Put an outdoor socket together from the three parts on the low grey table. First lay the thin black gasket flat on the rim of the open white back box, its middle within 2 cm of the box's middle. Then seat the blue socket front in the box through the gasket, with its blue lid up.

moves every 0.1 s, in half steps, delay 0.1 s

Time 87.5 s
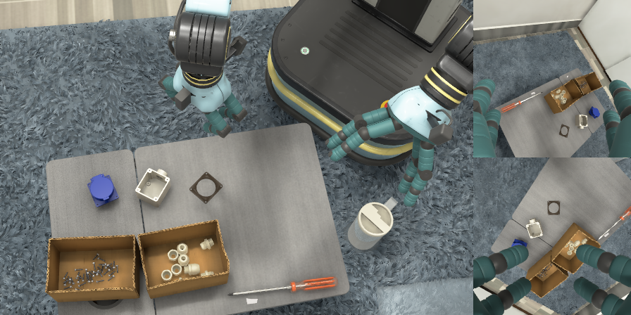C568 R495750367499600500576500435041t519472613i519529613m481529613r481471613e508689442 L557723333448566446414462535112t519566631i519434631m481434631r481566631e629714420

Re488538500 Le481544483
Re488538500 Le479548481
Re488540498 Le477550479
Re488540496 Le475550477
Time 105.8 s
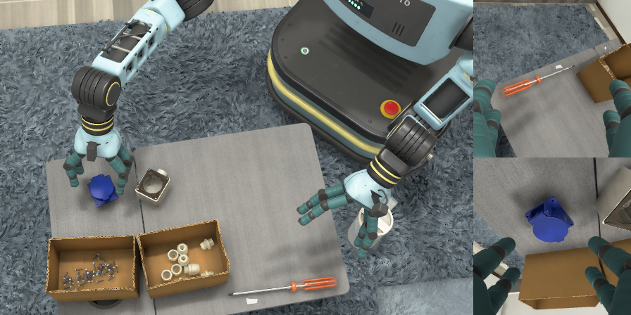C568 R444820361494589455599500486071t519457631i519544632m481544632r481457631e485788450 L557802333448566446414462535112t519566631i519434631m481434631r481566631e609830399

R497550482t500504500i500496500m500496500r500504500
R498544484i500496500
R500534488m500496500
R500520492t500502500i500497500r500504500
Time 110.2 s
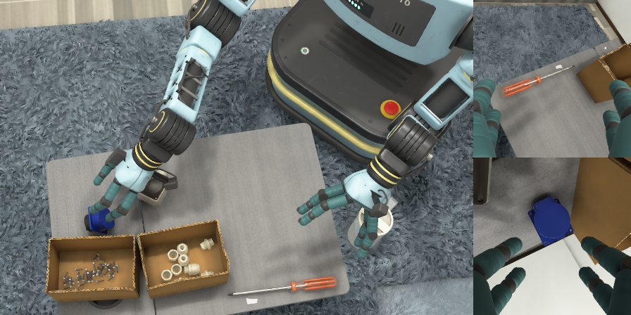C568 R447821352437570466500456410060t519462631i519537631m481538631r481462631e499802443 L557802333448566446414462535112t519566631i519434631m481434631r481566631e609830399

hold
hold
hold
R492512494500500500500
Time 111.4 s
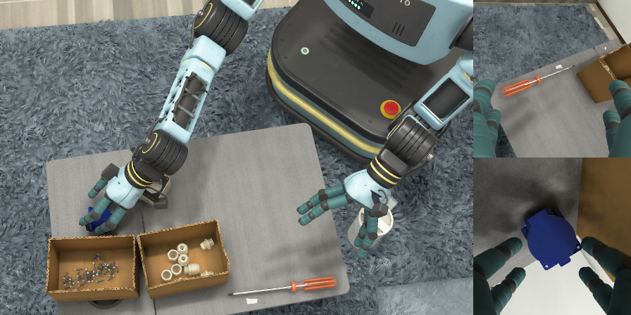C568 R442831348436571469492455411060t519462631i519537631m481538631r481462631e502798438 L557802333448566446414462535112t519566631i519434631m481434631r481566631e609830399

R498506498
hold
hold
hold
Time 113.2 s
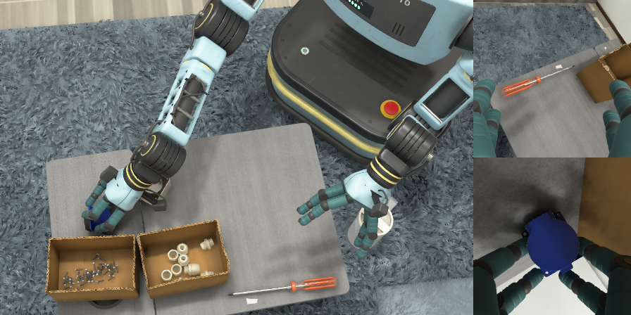C568 R442832348436571469492454411038t518473631i519528631m481517629r481481630e502797437 L557802333448566446415462535112t519566631i519434631m481434631r481566631e609830399

R500486502496504498500
R502472504492510494500i500493499
R502466506484520488500
R502470506475530481500
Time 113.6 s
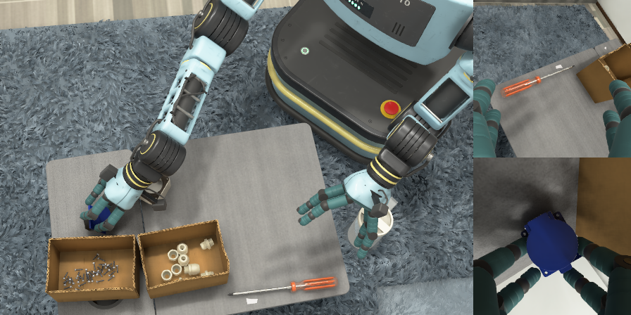C568 R442830348437571469490453412039t518473631i519527631m481520630r481479630e502797437 L557802333448566446414462535112t519566631i519434631m481434631r481566631e609830399

R504474506471538477500
R506478506469542473500
R510480508469544473500t500505499
R512482508469544473500t500506499i500492498m500499500r500501499
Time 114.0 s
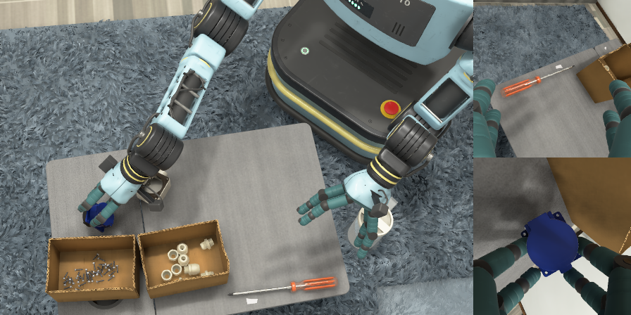C568 R442825349440574470467443425039t518473631i519527631m481520630r481479630e502796436 L557802333448566446414462535112t519566631i519434631m481434631r481566631e609830399

R514484510469544475500i500491498
R516486510471544475500
R518490509471546475500
R518492509473546475500
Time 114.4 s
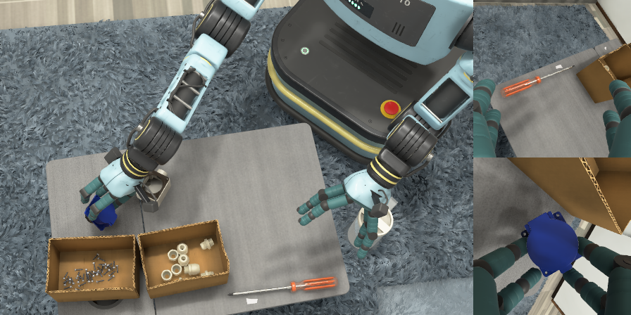C568 R445822350444578471440439448038t518473631i519528631m481520630r481480629e503796435 L557802333448566446414462535112t519566631i519434631m481434631r481566631e609830399

R520494511473546475500
R520496511473546477500
R520496509473548477500
R520498509475548477500
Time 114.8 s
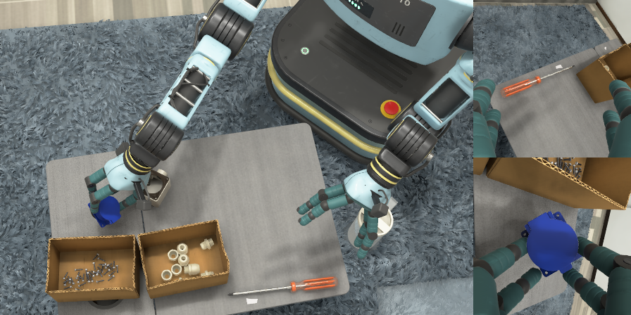C568 R448821352449582473419444481038t518473631i519527631m481519630r481480629e506798434 L557802333448566446414462535112t519566631i519434631m481434631r481566631e609830399

R522500511475548475500
R522498511475548477500
R520498511477550477500
R520498509479550477500
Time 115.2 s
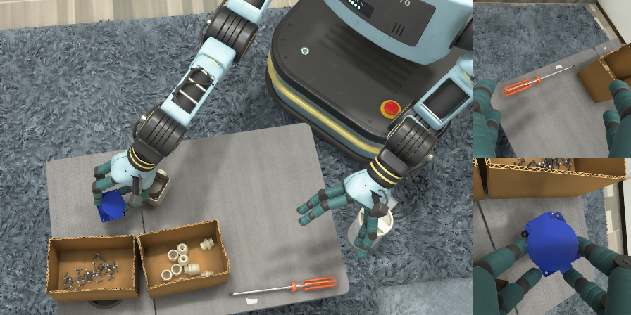C568 R452821354454585474412454510038t518473631i519527631m481519630r481480629e508799434 L557802333448566446415462535112t519566631i519434631m481434631r481566631e609830399

R520500509479550477500
R520498509479550477500
R522498509479550479500
R522498511479550479500
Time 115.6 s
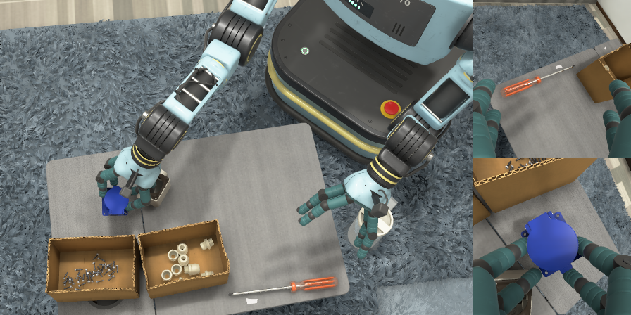C568 R456820356459588476415472545038t518473631i519528631m481519630r481480629e512799432 L557802333448566446414462535112t519566631i519434631m481434631r481566631e609830399

R522500511481552479500t500505499i500492499m500501500
R520498511481552477500
R522498509483552478500
R522498511485550480500
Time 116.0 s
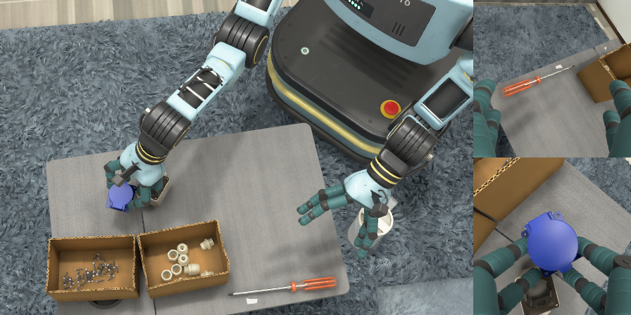C568 R459820357464591478431490571038t518473631i519528632m481520630r481480629e515800431 L557802333448566446414462535112t519566631i519434631m481434631r481566631e609830399

R516500508490534486500
R508500506496518492500
hold
hold
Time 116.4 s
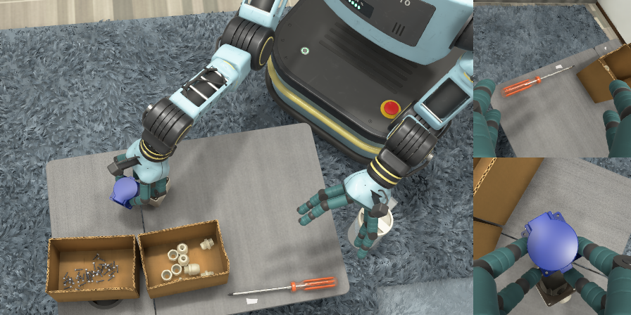C568 R462820359467592479445499584038t518473631i519528632m481520630r481480629e516800430 L557802333448566446415462535112t519566631i519434631m481434631r481566631e609830399

hold
R518502511498498502500e504520510
R537502525496498504500
R553506538496498504500
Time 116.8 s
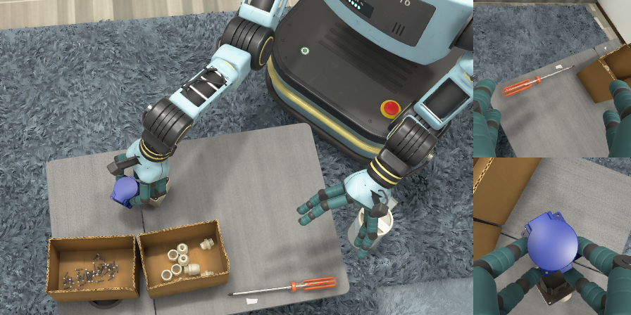C568 R463820360467592479445499584038t518473631i519528632m481520630r481480629e518803432 L557802333448566446415462535112t519566631i519434631m481434631r481566631e609830399

R559508542496498504500
R549516537
R535520525
R518518513
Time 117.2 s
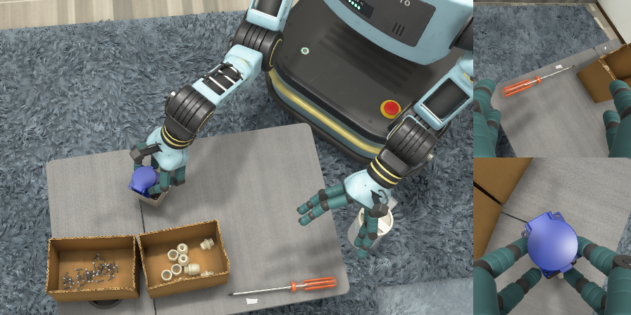C568 R472821366465590476444500583038t518473631i519528632m481520630r481480629e524813436 L557802333448566446415462535112t519566631i519434631m481434631r481566631e609830399

hold
R502504502
hold
hold
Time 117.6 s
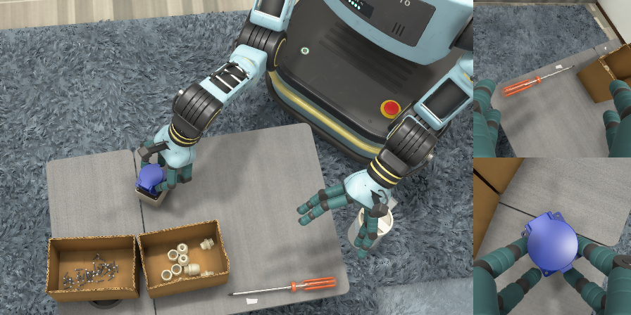C568 R474823367465591477444500583038t518473631i519528632m481520630r481480629e525814437 L557802333448566446415462535112t519566631i519434631m481434631r481566631e609830399

R500502500
R500506500
R500510500
R500514502
R500514502
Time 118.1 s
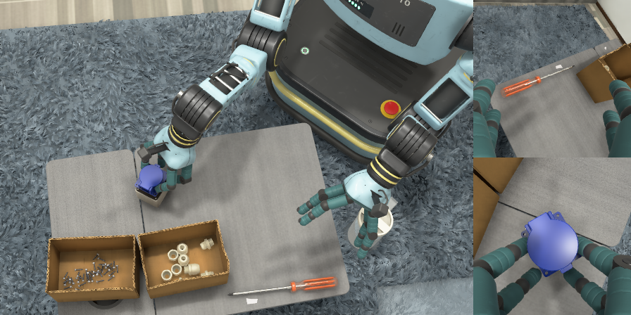C568 R474824367465591477444500583038t518473631i519528632m481520630r481480629e525814437 L557802333448566446415462535112t519566631i519434631m481434631r481566631e609830399

R500514500
R500514500
R500514500
R500514502
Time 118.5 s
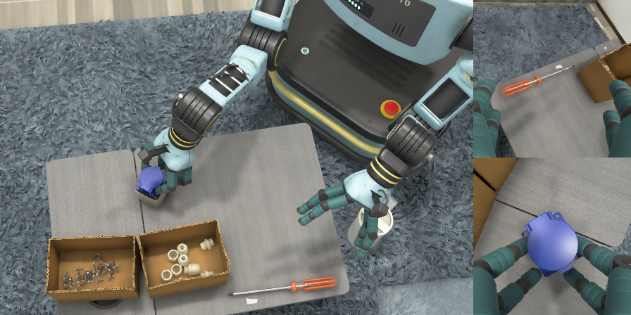C568 R474826367465591477444500583038t518473631i519528632m481520630r481480629e525814438 L557802333448566446415462535112t519566631i519434631m481434631r481566631e609830399

R500514502
R500514502
R502516500
R502516500
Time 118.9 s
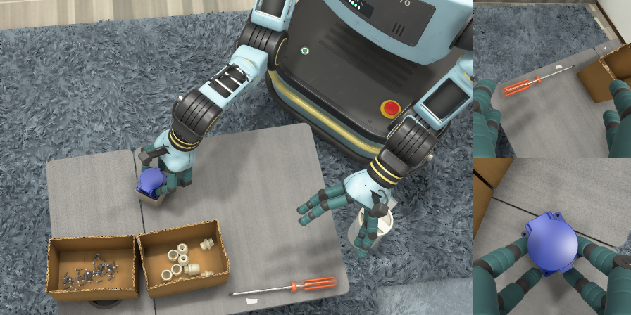C568 R473828367465591477444500583038t518473631i519528632m481520630r481480629e526815439 L557802333448566446415462535112t519566631i519434631m481434631r481566631e609830399

R502514500
R500512500
R500512500
R500502500i499491498m500499500
hold
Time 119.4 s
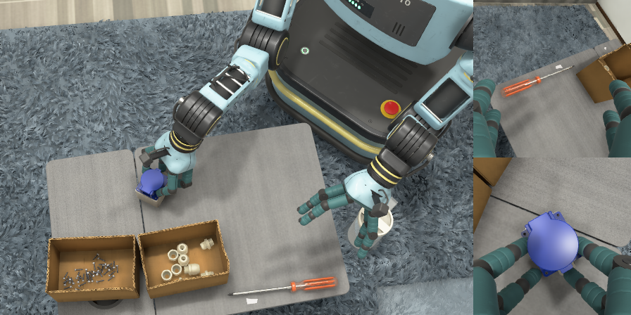C568 R474830367465591477444500583038t519473631i519528632m481520629r481480629e526816439 L557802333448566446415462535112t519566631i519434631m481434631r481566631e609830399

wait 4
R500500500i500493498
Rt500502500i500497500e488496500
Rt500499500i500501500m500501500r500499500
R500500502t500497500i500503500m500504500r500497500
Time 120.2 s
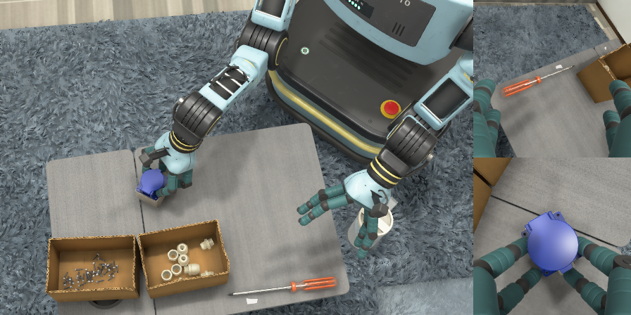C568 R474830367465591477444500583039t519473631i519528632m481520630r481480629e526816439 L557802333448566446415462535112t519566631i519434631m481434631r481566631e609830399

Rt500495500i500505500m500506500r500495500
Rt500489500i500510499m500514501r500486501
Rt500492500i500507499m500513501r500486501
Rm500511501
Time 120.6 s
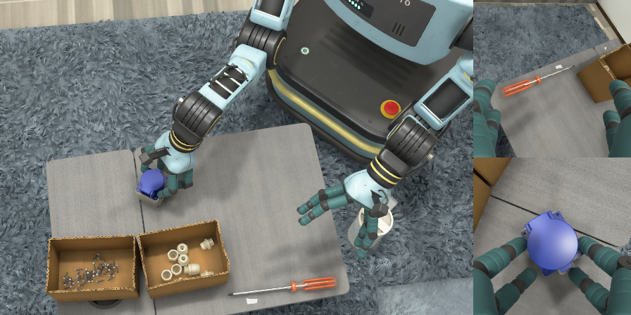C568 R474830367465591477444500583057t519464631i519536631m481531630r481470630e525816440 L557802333448566446415462535112t519566631i519434631m481434631r481566631e609830399

Rr500494501
R500500500r500497501
Rt500498499i500502500m500503500r500496500
R500498500t500498500m500503500r500497500
R500494502t500498500i500503500m500504500r500497500
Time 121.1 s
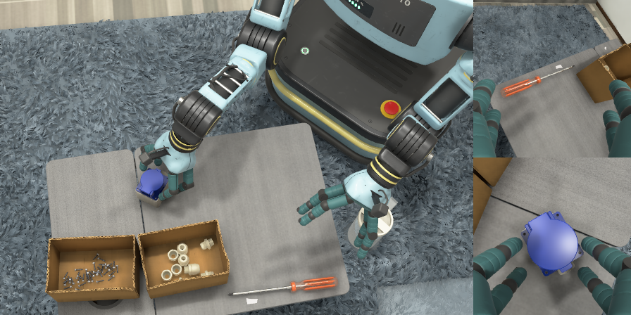C568 R474830367465591477444500583060t519462631i519538631m481537631r481463631e525816440 L557802333448566446415462535112t519566631i519434631m481434631r481566631e609830399

R502486502i500502500r500498500
R506474504
R510458506
R514444510
